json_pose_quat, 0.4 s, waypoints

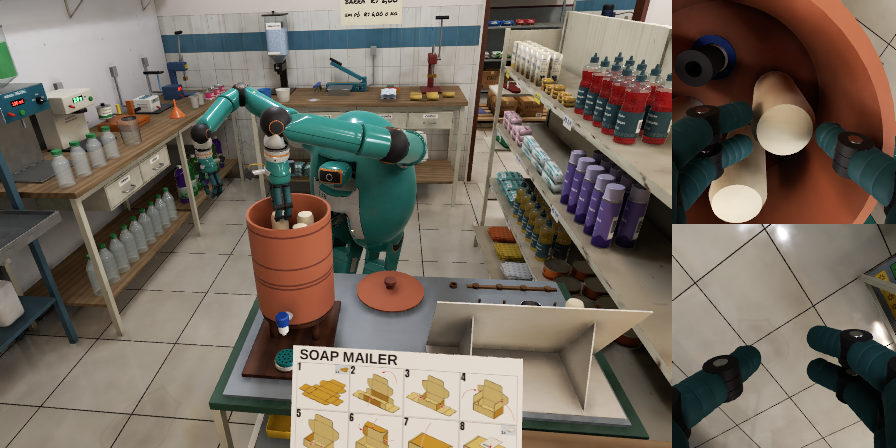R 307 -474 980, 0 0 -100, 2 100 0, 28, tips 0 -23 145, 12 22 146, -12 22 147. L 546 136 1166, -2 -11 -99, -53 -84 11, 38, tips 0 28 145, 12 -27 146, -12 -27 147. Base. Camera 1266 884 1666, -70 -54 -47, -60 80 -4
{"right": {"position": [0.307, -0.474, 0.980], "rotation": [0.002, -0.009, -1.000, 0.002], "gripper": 0.028, "thumb": [0.000, -0.023, 0.145], "index": [0.012, 0.022, 0.146], "middle": [-0.012, 0.022, 0.147]}, "left": {"position": [0.546, 0.136, 1.166], "rotation": [0.057, 0.960, -0.274, 0.004], "gripper": 0.038, "thumb": [0.000, 0.028, 0.145], "index": [0.012, -0.027, 0.146], "middle": [-0.012, -0.027, 0.147]}, "base": [0.000, 0.000, 0.000]}

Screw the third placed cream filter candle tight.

{"left": {"position": [0.546, 0.136, 1.165], "rotation": [0.051, 0.987, 0.154, -0.022], "gripper": 0.039, "middle": [-0.012, -0.027, 0.146]}}
